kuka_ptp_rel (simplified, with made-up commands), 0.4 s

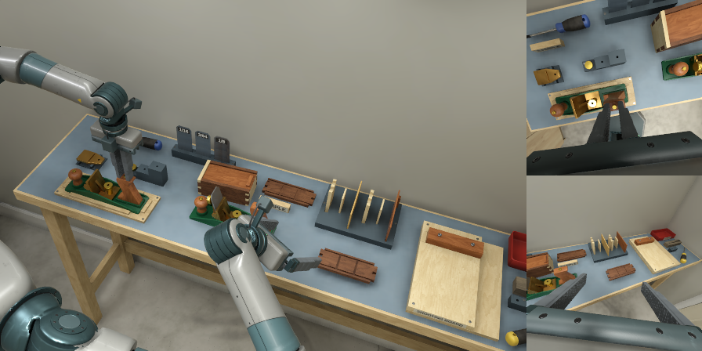R joints 56 67 -27 138 -123 103 61, 565 -415 236, 73 -15 -67, -21 -98 0, 128. L joints 109 33 -102 111 -76 83 88, 545 130 132, 0 0 -100, 22 -97 0, 19. Torso joints 674. Base. Camera -80 -747 1200, 58 38 -72, 59 -81 4

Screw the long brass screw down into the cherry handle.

R: PTP_REL {A1 0.23, A2 -0.08, A3 0.02, A4 -0.07, A5 0.14, A6 0.18, A7 -0.06}
L: PTP_REL {A1 2.53, A2 -0.61, A3 -3.22, A4 0.02, A5 1.41, A6 -2.39, A7 33.69}
L: GRIP(0.0)
SET_torso({t1 -1.3})
